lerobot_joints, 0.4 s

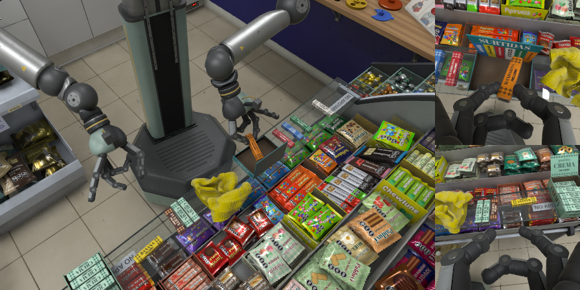R joints -27 65 -24 120 12 -29 144, 458 -332 118, 77 11 -63, 14 -99 0, 33, tips 0 -26 145, 23 104 128, 0 25 147, -23 -22 97. L joints 35 16 -93 98 63 -91 130, 481 27 86, 55 15 -82, 24 -97 -2, 15, tips 0 16 141, 23 -104 128, 0 -17 147, -23 22 98. Torso joints 798. Base. Camera 935 -373 845, -51 32 -80, 51 86 2
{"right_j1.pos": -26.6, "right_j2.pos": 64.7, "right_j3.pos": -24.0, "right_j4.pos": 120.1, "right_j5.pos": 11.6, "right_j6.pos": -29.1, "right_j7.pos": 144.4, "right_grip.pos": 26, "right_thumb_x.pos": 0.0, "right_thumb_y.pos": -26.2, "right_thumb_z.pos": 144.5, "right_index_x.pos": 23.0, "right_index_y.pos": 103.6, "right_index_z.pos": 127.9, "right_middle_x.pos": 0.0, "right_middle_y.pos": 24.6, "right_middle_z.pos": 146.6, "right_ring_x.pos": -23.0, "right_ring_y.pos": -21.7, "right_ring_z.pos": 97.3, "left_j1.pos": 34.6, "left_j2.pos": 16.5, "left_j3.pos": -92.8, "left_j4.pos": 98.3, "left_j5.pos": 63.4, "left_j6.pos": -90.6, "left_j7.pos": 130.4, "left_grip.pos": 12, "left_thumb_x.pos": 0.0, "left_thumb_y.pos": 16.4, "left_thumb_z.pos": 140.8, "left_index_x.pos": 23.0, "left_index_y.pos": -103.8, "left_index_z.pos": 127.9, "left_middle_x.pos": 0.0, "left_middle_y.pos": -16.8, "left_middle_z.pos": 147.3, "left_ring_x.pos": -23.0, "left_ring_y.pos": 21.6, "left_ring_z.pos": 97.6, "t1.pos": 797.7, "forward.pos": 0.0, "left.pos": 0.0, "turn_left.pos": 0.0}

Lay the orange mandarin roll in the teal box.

{"right_j1.pos": -26.6, "right_j2.pos": 64.7, "right_j3.pos": -24.0, "right_j4.pos": 120.2, "right_j5.pos": 11.6, "right_j6.pos": -29.1, "right_j7.pos": 144.3, "right_grip.pos": 26, "right_thumb_x.pos": 0.0, "right_thumb_y.pos": -26.4, "right_thumb_z.pos": 144.5, "right_index_x.pos": 23.0, "right_index_y.pos": 103.1, "right_index_z.pos": 127.6, "right_middle_x.pos": 0.0, "right_middle_y.pos": 24.0, "right_middle_z.pos": 146.8, "right_ring_x.pos": -23.0, "right_ring_y.pos": -21.6, "right_ring_z.pos": 97.2, "left_j1.pos": 29.5, "left_j2.pos": 10.2, "left_j3.pos": -86.4, "left_j4.pos": 90.3, "left_j5.pos": 60.0, "left_j6.pos": -85.8, "left_j7.pos": 128.1, "left_grip.pos": 1, "left_thumb_x.pos": 0.0, "left_thumb_y.pos": 10.5, "left_thumb_z.pos": 138.2, "left_index_x.pos": 23.0, "left_index_y.pos": -103.7, "left_index_z.pos": 128.0, "left_middle_x.pos": 0.0, "left_middle_y.pos": -6.1, "left_middle_z.pos": 143.6, "left_ring_x.pos": -23.0, "left_ring_y.pos": 21.5, "left_ring_z.pos": 97.9, "t1.pos": 797.8, "forward.pos": 0.0, "left.pos": 0.0, "turn_left.pos": 0.0}
